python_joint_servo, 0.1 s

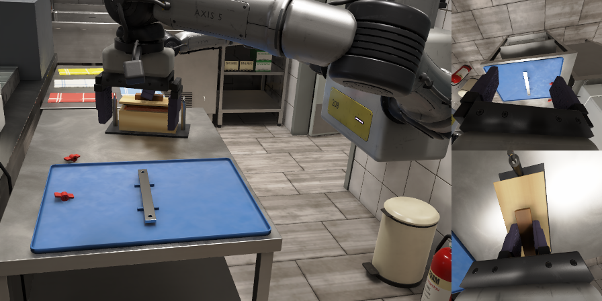R joints 92 79 -98 96 -101 68 33, 515 -542 979, 32 -7 -94, -23 -97 0, 23. L joints 119 39 -109 80 112 -93 110, 592 270 1179, 1 -2 -100, 95 -31 1, 94. Torso joints 319. Base. Camera 633 960 1415, -23 -89 -39, -97 23 6
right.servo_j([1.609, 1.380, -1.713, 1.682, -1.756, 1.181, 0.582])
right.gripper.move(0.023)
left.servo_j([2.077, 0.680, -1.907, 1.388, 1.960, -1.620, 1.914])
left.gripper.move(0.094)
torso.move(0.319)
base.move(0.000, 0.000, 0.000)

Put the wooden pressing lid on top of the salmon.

right.servo_j([1.600, 1.379, -1.716, 1.681, -1.759, 1.169, 0.583])
right.gripper.move(0.001)
